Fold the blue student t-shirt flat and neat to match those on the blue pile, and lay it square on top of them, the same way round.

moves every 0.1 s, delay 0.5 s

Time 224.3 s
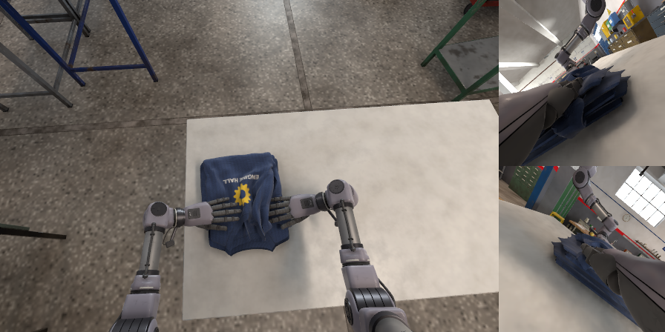C569 R536719286466594495407466484030t555604574i530643597m505654601r480645597l456622586e568651222 L470719282544589508412545485030t556397574i530356597m505347602r480356597l456378585e436652206

hold
Rr500499500
hold
hold
hold
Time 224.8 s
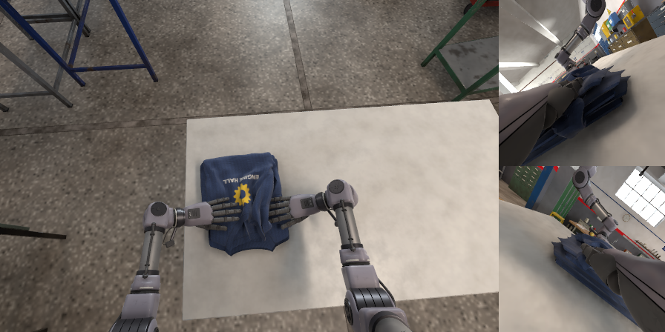C569 R536719286466594495407465484030t555604574i530643597m505653601r480644598l456622586e568651222 L470719282544589508412545485029t556397574i530357596m505347602r480356597l456378585e436652206

Rm500496506
Rr500500501 Li499500501
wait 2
Rm500495505
Rm500495504
Rm500496504
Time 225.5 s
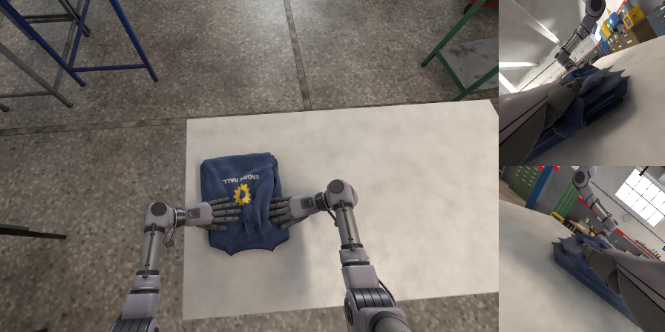C569 R536719286466594495407466484030t555604574i530643597m505654602r480644597l456622586e568651222 L470719282544589508412545485029t556397574i530357596m505347602r480356597l456378585e436652206

Rm500495504 Lm499501501
Rm500495504
Rm500495503
Rr500501499
Rm500498500 Li499501501
Rm500498500
Rm500497502
Rm500497503
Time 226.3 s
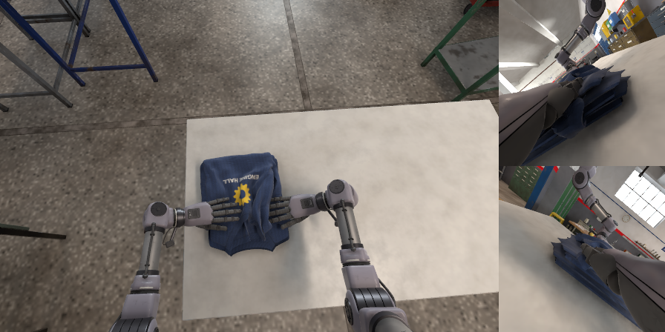C569 R536718286465594495408465484029t555604574i530643597m505652604r480644598l456622586e568651222 L470719282544589508412545485029t556397574i530357597m505347602r480356597l456378585e436652206

Rm500498503r500499501 Lm499500501
Lm499500501
Ri500499500m500497505 Lm499501501
Rm500496505
Rm500496506 Lm499501501
Lm499500501
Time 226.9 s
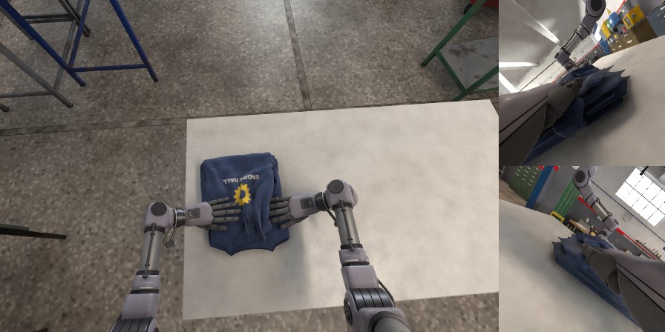C569 R536719286466594495407466484030t555604574i530644597m505654600r480645597l456622586e568651222 L470719282544589508412545485029t556397574i530357597m505346602r480356597l456378585e436652206

Rr500499501 Lm499501501
R499499499500500498500r500499502 Li499500500m499501501
R499497499m500495505
R499496499500500497500r500499501 Lm499501500
R499495499m500497503r500500499 Lm499501500
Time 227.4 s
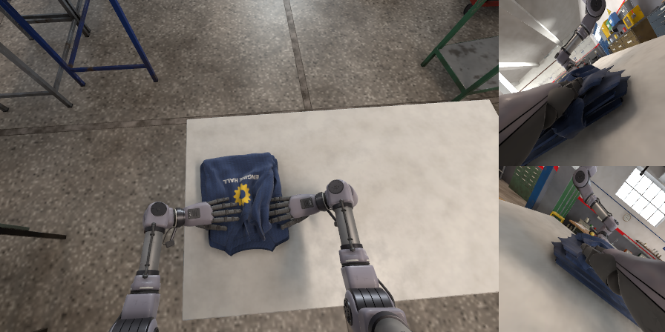C569 R536719286466594495407466484030t555604574i530643596m505654601r480645597l456622586e568651222 L470719282544589508412545485030t556397574i530357597m505346602r480356597l456378585e436652206

R499494499r500500499 Lm499501500
R500494500500500499500m500499501r500499500 Lm499501499
R501495500m500501499r500503496 Lm499500498
R503495500500500499500m500503497 Lm499500498
R505495500m500503496 Lm499500497
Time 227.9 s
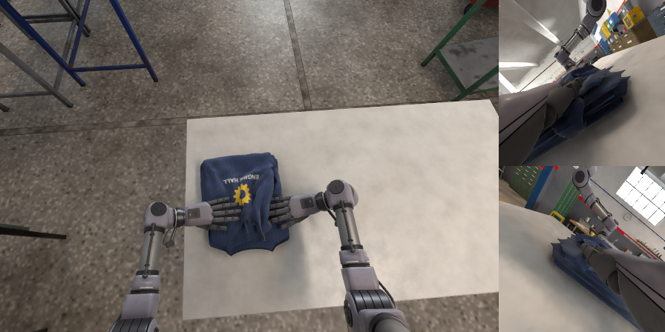C569 R536717286468595495407468485028t555604574i530643597m505651604r480643600l456622586e568652221 L470719282544589508412545485029t556397574i530357597m505348604r480356597l456378585e436652206

R508496500m500503497 Lm499499496
R510497499 Lm499497492
R510498499 Lm499496493
R509500499 Lm500499499
R509500499 Lm500501503
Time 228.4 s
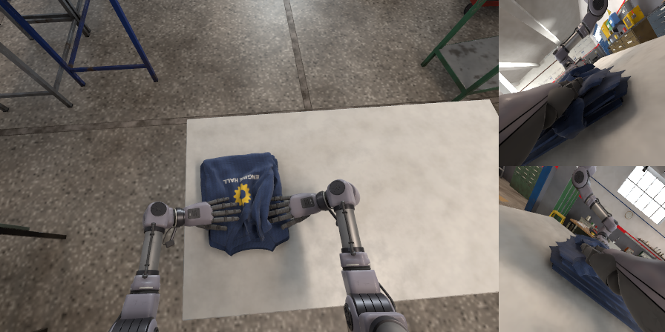C569 R537714286470595495406469485028t555604574i530643597m505651604r480641602l456622586e569652220 L470719282544589508412545485028t556397574i530357597m505348604r480356597l456378585e436652206

R510500499 Lm500502505r500500501
R510500499 Lm500503505
R510501499 Lm500502503
R509501499 Lm500501501
R509500499 Li500499500m500500501
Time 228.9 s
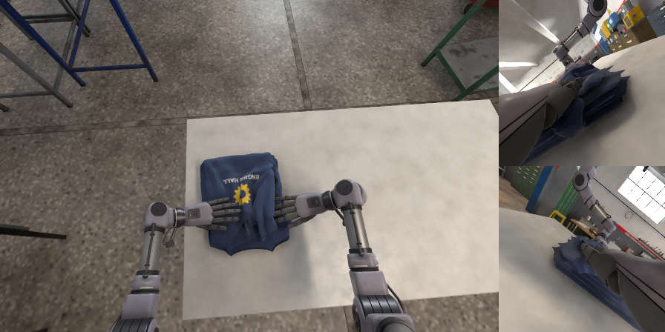C569 R542713286470595495406469485029t555604574i530643597m505654602r480642602l456622586e573651219 L469719282544590507412544485030t556396574i530357597m505345597r480356597l456378585e436652206

R509500499
R509500499 Lr500500499
R508501499
R508501499
R507500500 Li500500499m500501501
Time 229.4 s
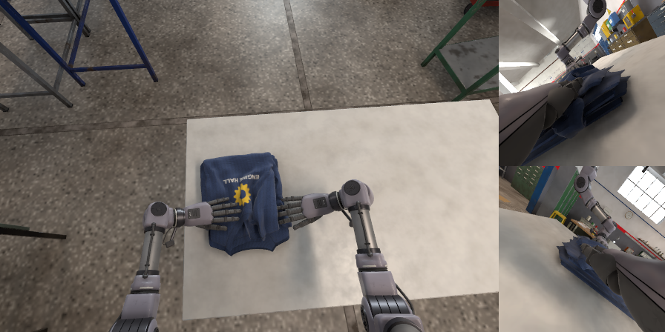C569 R547713285470595495406469485029t555604574i530643597m505654602r480642601l456622586e578650219 L470719282544590507412545485029t556396574i530357597m505347601r480356598l456378585e436652206

R506500500 Lr500500501
R506501500 Li500501500
R506501500 Li500501501
R505500500
Lm500501501
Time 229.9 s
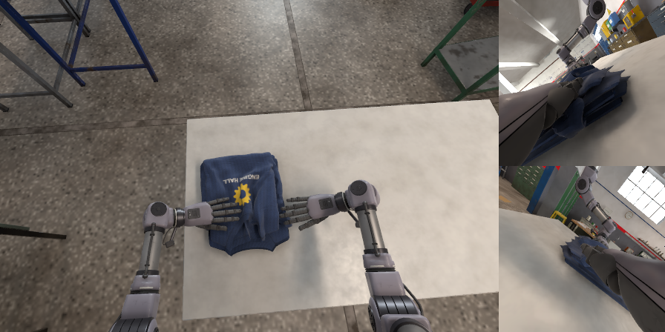C569 R552713285470595495406469485029t555604574i530643597m505654602r480642601l456622586e581649219 L470719281544589507412545485030t556396574i530356596m505346602r480355597l456378585e436652206

hold
hold
R500497499501500499500
R500493498501500498500
R499491497500500498500 Li500500501
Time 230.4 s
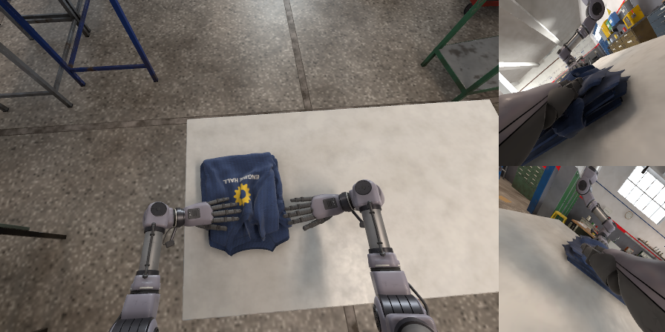C569 R554713285470595495406469485029t555604574i530643597m505654602r480642601l456622586e583648220 L470719282544590507412545485030t556396574i530357596m505346602r480355598l456378585e436652206

R499490497500500498500
R499490496501500497500
R498490494501500497500 Li500501500
R497491493500500497500 Li500499499
R496492493500500496500r500499500 Li500500499
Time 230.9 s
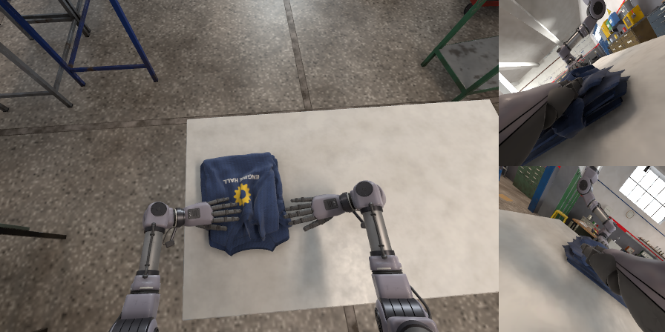C569 R554710284472596495405472484029t555604574i530643597m505654602r480642601l456622586e584648217 L470719282544589507412545485030t556396574i530356596m505347602r480355598l456378585e436652206

R494492491501500495500r500503496 Li500501501
R491493488501500495500
R490493487500500495500
R489494487500500496500
R489495488501500496500
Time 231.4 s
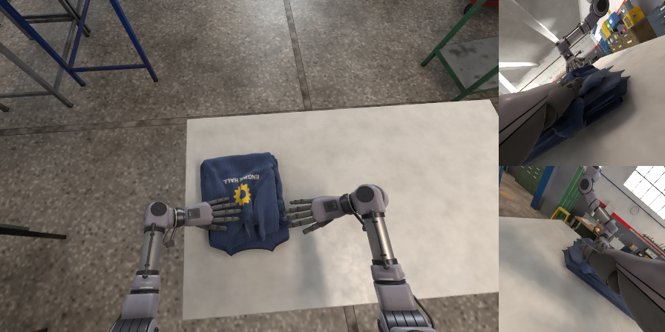C569 R553705281479598497404479484029t555604574i530643597m505654602r480640603l456622586e584649211 L470719282544589507412545485030t556396574i530356596m505347602r480355598l456378585e436652206

R490496489501500495500
R491498490500500495500
R493500492500500496500
R495504494500500497500
R496508495500500498500
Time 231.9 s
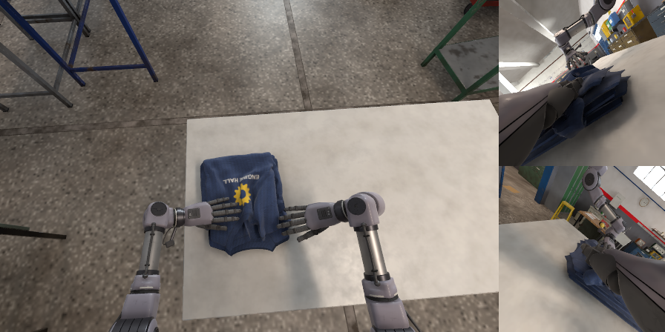C569 R548702274487599498402487484029t555604574i530643597m505654602r480642601l456622586e577650203 L470719281544590507412545485029t556396574i530357597m505347602r480355598l456378585e436652206

R496510496501500498500
R497511496501500498500
R498511497500500498500
R499509498
R499505499
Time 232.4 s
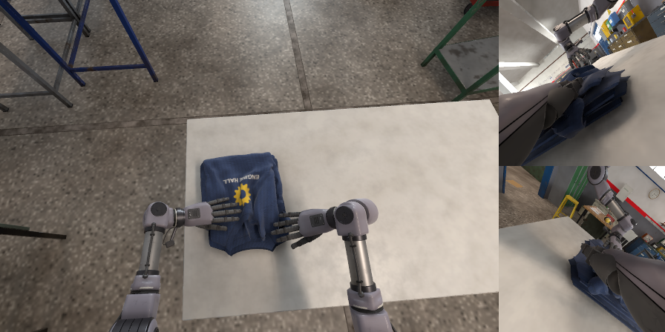C569 R545703270494600499401494484029t555604574i530643597m505654602r480642601l456622586e568651199 L470719282544590507412545485029t556396574i530357597m505347602r480355598l456378585e436652206

R500502500
hold
hold
hold
hold
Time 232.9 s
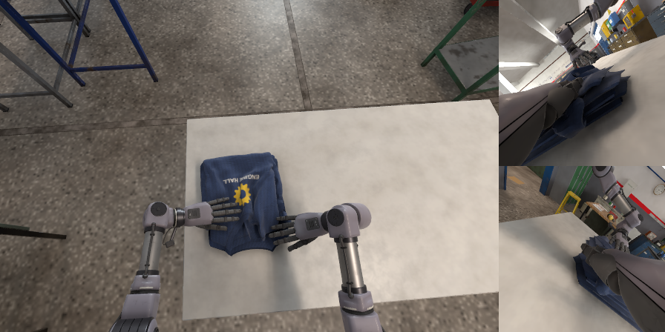C569 R544708269496600499401496484029t555604574i530643597m505654602r480642601l456622586e565652197 L470719282544590507412545485029t556396574i530357597m505347602r480355598l456378585e436652206

R500501500
R500503500r500499500
R500504500r500503496
R500504500
R500504500
R500504500
R500504500
R500503500r500499500
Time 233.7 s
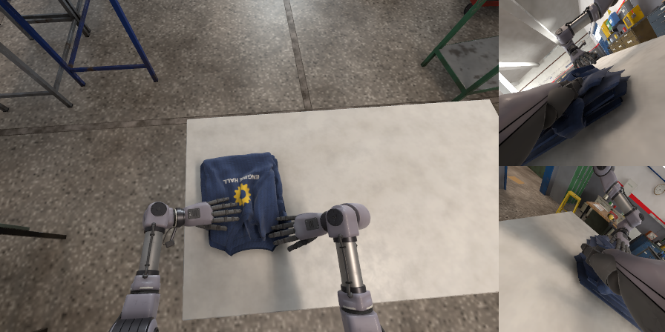C569 R544709269496600499401496484029t555604574i530643597m505654602r480640603l456622586e564652198 L470719282544590507412545485029t556396574i530357597m505347602r480355598l456378585e436652206

R500504499r500503495
R500505499500500499500r500503495
R500499500500500499500r500500498
Rr500501497 Lm500501500
Rr500501497 L500500500
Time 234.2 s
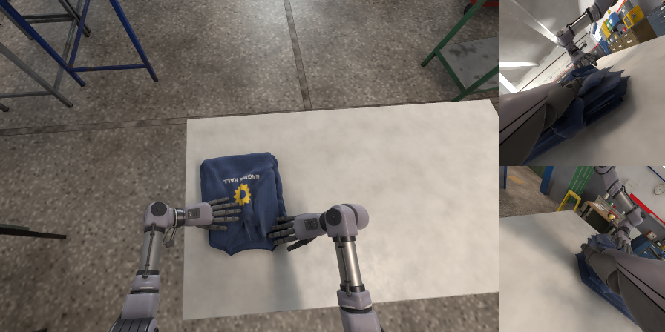C569 R544711269496600500401496484029t555604574i530643597m505654602r480642601l456622586e564652198 L470719282544590508412545485029t556396574i530357597m505347602r480355598l456378585e436652206

Rr500504493
Rr500501497
Rr500501496 Lm500501501
Rr500500498 Lm500501502
Rr500502496
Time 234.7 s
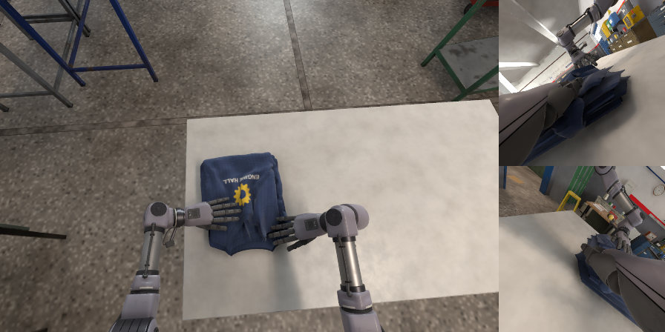C569 R544711269496600500401496484030t555604574i530643597m505654602r480642601l456622586e564652198 L470719282544590508412545485029t556396574i530357597m505347602r480355598l456378585e436652206

Rr500502498
Rr500501500
Lm500500501
R500500499499500500500
R500501499497500499500
R500501500497500499500 Lm500501501
